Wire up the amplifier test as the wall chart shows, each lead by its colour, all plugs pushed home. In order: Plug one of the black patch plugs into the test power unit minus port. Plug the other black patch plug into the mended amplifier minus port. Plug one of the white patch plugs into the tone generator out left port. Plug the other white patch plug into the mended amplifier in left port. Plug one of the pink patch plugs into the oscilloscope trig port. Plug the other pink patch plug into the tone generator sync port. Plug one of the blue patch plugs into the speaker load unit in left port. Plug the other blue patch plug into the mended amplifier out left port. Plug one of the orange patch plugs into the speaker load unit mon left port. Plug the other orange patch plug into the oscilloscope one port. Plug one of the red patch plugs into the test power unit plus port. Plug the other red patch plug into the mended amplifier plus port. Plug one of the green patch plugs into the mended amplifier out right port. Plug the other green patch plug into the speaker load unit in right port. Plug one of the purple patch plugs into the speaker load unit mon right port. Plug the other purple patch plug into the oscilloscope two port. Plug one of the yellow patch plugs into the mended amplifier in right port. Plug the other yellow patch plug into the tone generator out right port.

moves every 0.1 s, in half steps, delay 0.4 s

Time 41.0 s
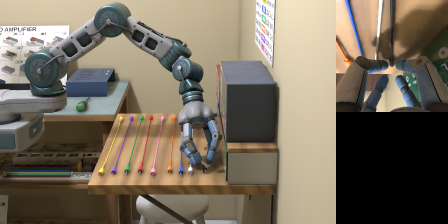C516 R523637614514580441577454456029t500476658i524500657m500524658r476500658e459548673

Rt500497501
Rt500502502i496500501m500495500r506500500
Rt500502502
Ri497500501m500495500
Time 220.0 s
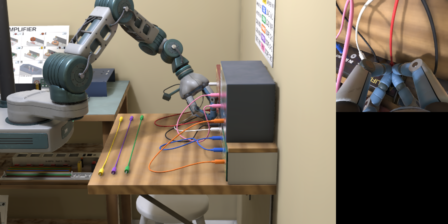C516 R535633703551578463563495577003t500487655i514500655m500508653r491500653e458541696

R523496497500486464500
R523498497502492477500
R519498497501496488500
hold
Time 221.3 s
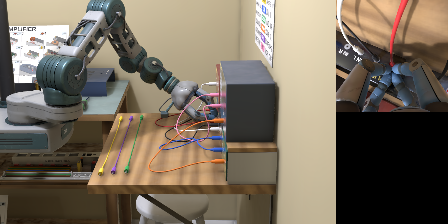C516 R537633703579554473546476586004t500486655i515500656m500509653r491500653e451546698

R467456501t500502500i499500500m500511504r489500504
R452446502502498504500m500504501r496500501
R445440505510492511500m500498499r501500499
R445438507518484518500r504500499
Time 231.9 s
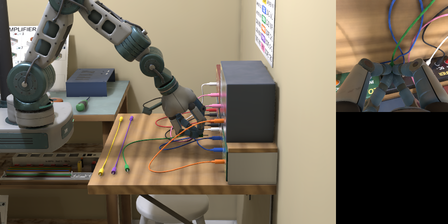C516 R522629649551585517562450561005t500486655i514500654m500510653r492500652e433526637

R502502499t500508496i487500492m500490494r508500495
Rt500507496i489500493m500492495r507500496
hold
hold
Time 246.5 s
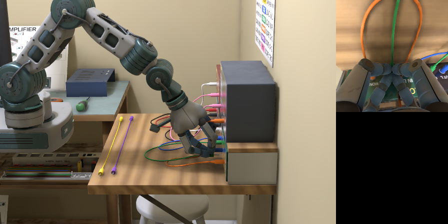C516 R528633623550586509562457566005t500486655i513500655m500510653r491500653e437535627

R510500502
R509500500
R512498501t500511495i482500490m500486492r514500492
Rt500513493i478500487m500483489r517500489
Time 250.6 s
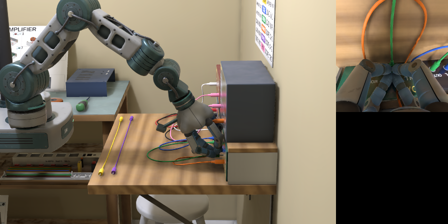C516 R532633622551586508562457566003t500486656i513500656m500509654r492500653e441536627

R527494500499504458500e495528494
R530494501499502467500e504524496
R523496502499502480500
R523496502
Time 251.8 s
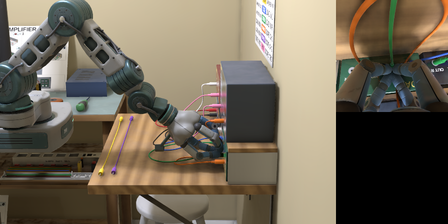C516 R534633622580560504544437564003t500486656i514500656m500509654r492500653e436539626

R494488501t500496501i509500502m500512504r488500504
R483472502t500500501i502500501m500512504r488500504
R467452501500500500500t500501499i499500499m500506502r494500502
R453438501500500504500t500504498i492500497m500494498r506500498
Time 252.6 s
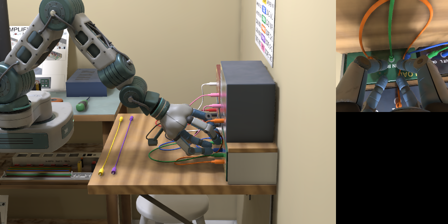C516 R529628622581558504543436564032t500475658i526500658m500526658r474500658e430535627

R445430496494518528500
R450456498497526517500
R456476497498534510500
R461484497500538504500
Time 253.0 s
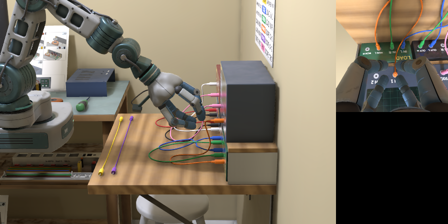C516 R516607622569573498556449565029t500476658i523500658m500524658r477500657e413523632

R461492497501540502500
R458496496501540502500
R457498495499540503500
R457500495498540501500
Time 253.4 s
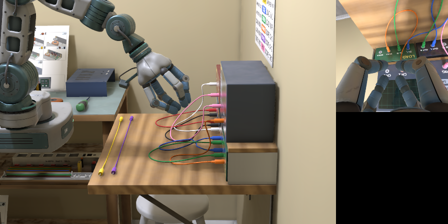C516 R506598621559579484573457553029t500476658i524500658m500524658r476500658e402519637

R454502494498540501500
R454500494500540500500
R456500493501542502500
R456502493499542503500
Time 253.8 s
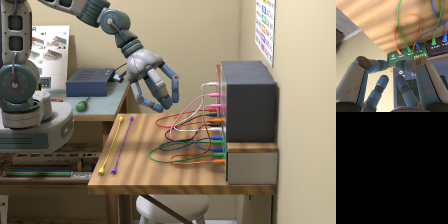C516 R497597620551580469585457530029t500476658i524500658m500524658r476500658e398518638

R456502493499540503500
R454502494500540500500
R454500494500540500500e514504515
R457502495499540503500
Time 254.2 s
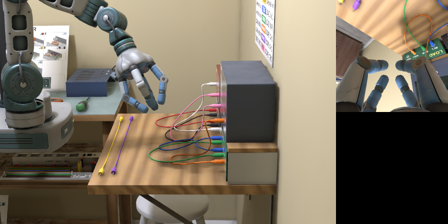C516 R487597618540580455590457504029t500476658i524500658m500524658r476500658e398518639

R459504494499540503500
R466508495500540500500
R466512495500540500500
R466520495498538501500
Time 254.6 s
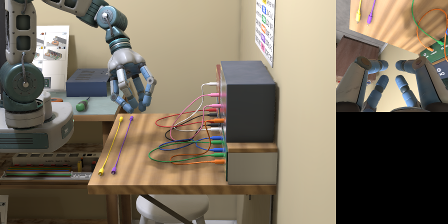C516 R479597616528580447588457482029t500476658i524500658m500524658r476500658e400518640

R465544493499532503500
R462570492501524502500
R468586494500516500500
R479592499500510500500
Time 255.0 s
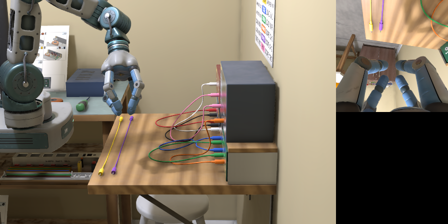C516 R469599615509580441578457454029t500476658i524500658m500524658r476500658e405519643

R491582500
R495562498503502501500
R497536499
R501514502502500499500
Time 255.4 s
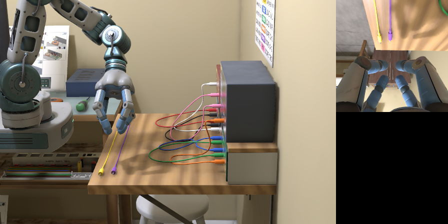C516 R462614614499579439570457443029t500476658i524500658m500524658r476500658e410521646

R501502502
hold
hold
R501522493
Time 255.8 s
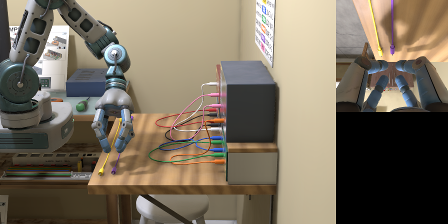C516 R461626613498580440569458441029t500476658i524500658m500524658r476500658e417524648

R500544487
R500550487500502500500
R499542494
R499532498
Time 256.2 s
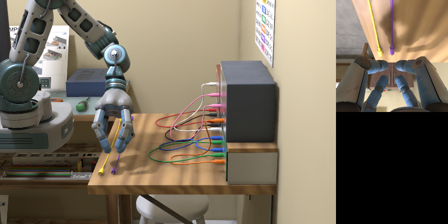C516 R461626614498580440569457441029t500476658i524500658m500524658r476500658e417524648

R500522500e506514504
R500516500
R500512500
R500510500
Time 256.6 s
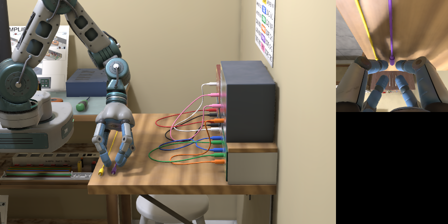C516 R461636611497580440568457441029t500476658i524500658m500524658r476500658e423527649

R502512499i502500500
Rt500503501i496500501m500494500r505500500
Ri497500501
Rt500500502r505500500
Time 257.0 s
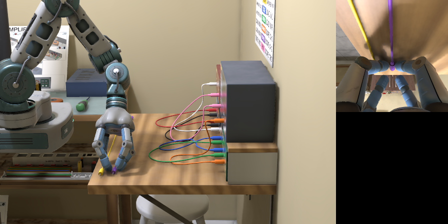C516 R461639611497580440568457441027t500478657i522500657m500524658r476500658e425530650

Rt500501499i496500498m500493497r506500497
Rt500511494i482500490m500481489r519500489
Rt500519489i471500481m500470480r529500481
Rt500517490m500476483
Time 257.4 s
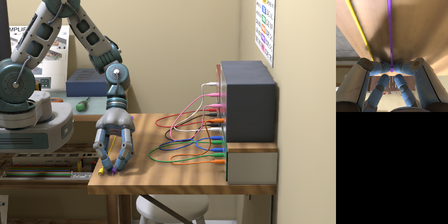C516 R461639612497580440568457440018t500482657i518500657m500520658r480500658e425530650

R499504498t500517490i473500482m500480486
Rt500520488i468500478m500475482r525500482
Rt500521487i468500476m500474480r526500480
Ri469500477
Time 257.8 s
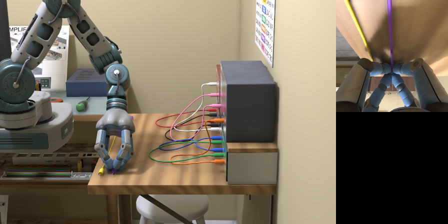C516 R461640612498580440568457441005t500485655i515500655m500509652r491500652e425530650

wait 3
R498498496
R498490496
R499480498t500518489i471500480m500477483r523500483
R500472500t500513493i479500486m500484489r516500489
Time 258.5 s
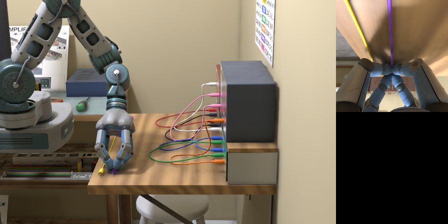C516 R461640612498580440568457441003t500487654i513500654m500508652r491500652e425530650

R500468500t500507496i487500492m500492495r509500495
R500464500t500506497i488500493m500493496r507500496
R500468500t500507497
R500478500
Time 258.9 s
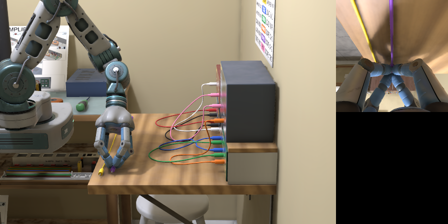C516 R461637611498580440568457441003t500486654i513500654m500508652r491500652e424529650

R500490500
hold
hold
hold
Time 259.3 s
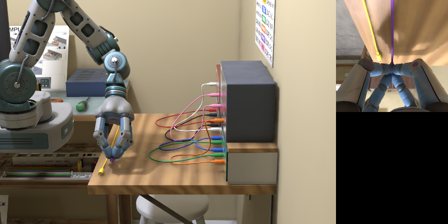C516 R461630611498580440568457441005t500486655i513500654m500509653r490500653e419526648

R508478498500496500500
R516458496502492499500
R524464495503482496500
R530484494503470496500
R538498490503464496500
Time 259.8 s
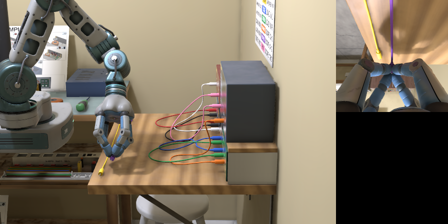C516 R461629611498580440568457441005t500486655i514500655m500510653r490500653e419525648

R542502490503462496500t500508496i485500492m500490494r510500494
R544504489504462494500t500511494i482500489m500486491r514500491
R544506489504462496500t500513493i478500486m500482489r518500489
R544508489505462497500t500516491i475500483m500479486r521500486
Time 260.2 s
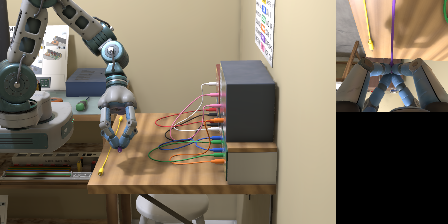C516 R467623610509581442576457452005t500486655i514500655m500510653r490500653e413523645

R547506490507462496500t500518489i471500480m500476483r524500483
R544504489507462496500t500520487i468500477m500474480r526500480
R543504488505462497500i468500476
R546506488505462497500
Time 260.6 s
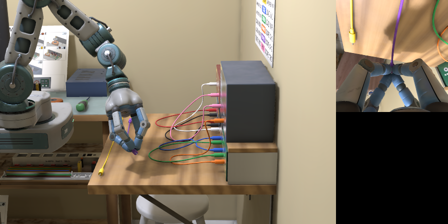C516 R477624608526582449586456473004t500486655i513500655m500509653r491500652e411522642

R546506488508462498500
R546504488507462496500
R546504488505462497500
R546506488505462497500
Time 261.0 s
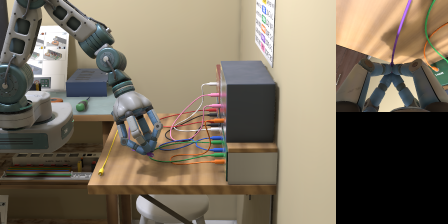C516 R487626606539583461590456496003t500486655i513500655m500508652r491500652e410522638

R545506487508464498500
R545506487508464498500
R546508488506462499500
R547508490506462499500
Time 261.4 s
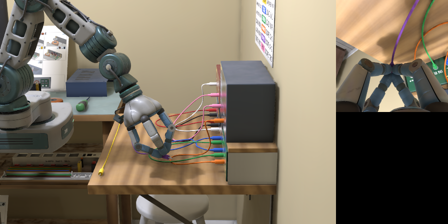C516 R497627604549584477587454518003t500486655i513500655m500508652r491500652e412524633

R547508488507462501500
R547510488507462501500e543540452
R547512490505464502500e545546455
R543512492504474500500t500516491i475500483m500480486r520500486
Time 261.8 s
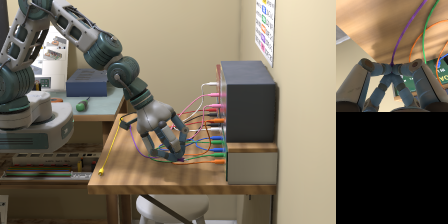C516 R507628601553585495579453538003t500486655i513500655m500508652r491500652e418528625

R543514496502486499500t500512493i480500487m500485490r515500490
R541514497t500507497i488500493m500493496r507500496
R538512499500498500500
R524508499
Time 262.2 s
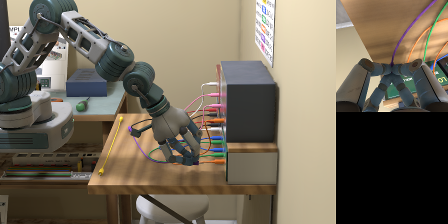C516 R516630599551585512567452556003t500486655i513500655m500508652r491500652e427536616

R511504499
hold
hold
R500500500
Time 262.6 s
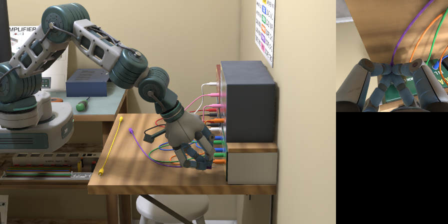C516 R525633599550585515565451558005t500486655i513500655m500509653r490500653e435541612

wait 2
R509500500501492497500
R515500499500486496500
R515500499
R512500501500496500500
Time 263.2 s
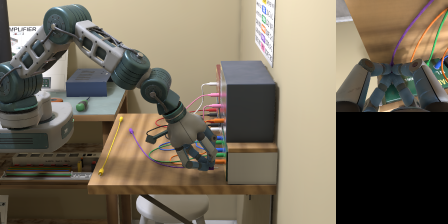C516 R525633599550585515565451558005t500486655i513500655m500509653r490500653e436542612

R512498501
R509500500
R509500500
R509500500
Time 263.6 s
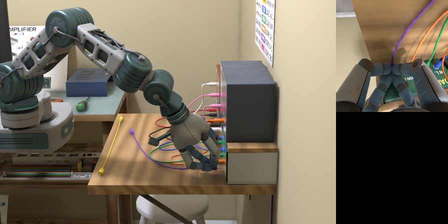C516 R528634599551584518560450562005t500486655i513500655m500509653r490500653e438544611

R509500500
R507500501
R506498499t500508496i485500492m500490494r510500494
Rt500511494i482500489m500486491r514500491
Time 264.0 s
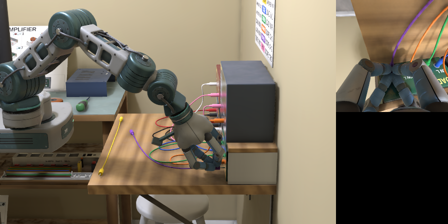C516 R530633599550584519560450562005t500486655i513500655m500509653r490500653e439545611

Rt500514492i478500486m500483488r518500488
Rt500516490i474500482m500479485r521500485
Rt500518488i471500479m500476482r524500482
R505498502500500496500t500521487i468500476m500474480r526500480
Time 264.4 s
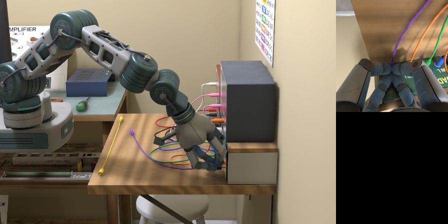C516 R531633599550585519560450562005t500486655i513500655m500509653r490500653e440546610

R509496500
R513494500500502487500t500521486
R514496502499506476500
R510496502498508465500
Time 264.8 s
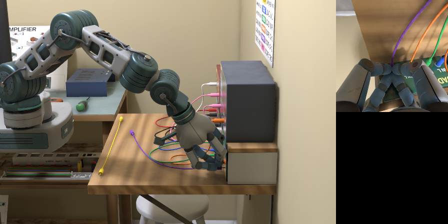C516 R531633599550585519560450562004t500486655i513500655m500509652r491500652e440546610

R514496502498508461500
R519496502497508459500
R521496503498508461500
R521496501499506467500
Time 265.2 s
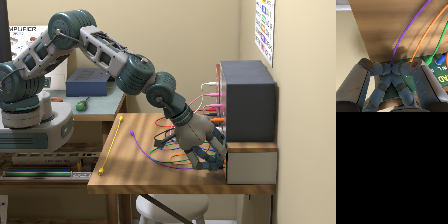C516 R532633599557580518557446561003t500486655i513500655m500508652r491500652e438545610

hold
hold
R523494502
hold
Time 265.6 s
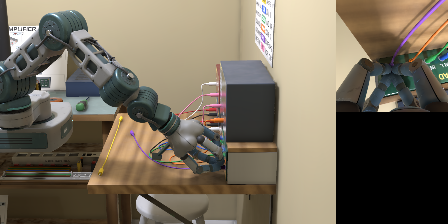C516 R532633599576563513546433559003t500486655i514500655m500508652r491500652e433546609

R521494501t500520487i468500476
R513498500t500514492i477500484m500483488r517500488
R506500499t500501499i495500496m500501499r500500499
R504500498t500492503i508500502m500514505r487500505
R500502500t500490503i511500503m500515505r486500505e493510499
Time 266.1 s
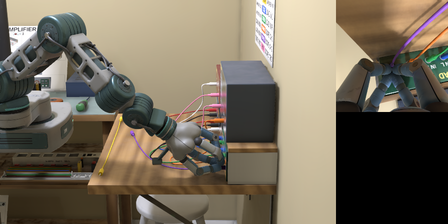C516 R533633599580559512542431559003t500486655i514500655m500508652r491500652e433547609

R496504502t500489504i512500504r487500505
R496498502t500492502i511500503m500512504r487500505
R491488500t500498500i504500501m500511504r488500504
R483472502t500501499i499500500m500510504r488500504
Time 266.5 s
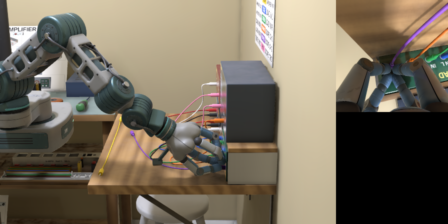C516 R533633599581558512541430559011t500483656i515500655m500513653r488500653e432547609

R467456505t500503499m500508503r490500503
R455448513499496503500m500500501r498500501
R456448524493484508500m500497499r503500499
R462454537487474513500m500496498r505500499
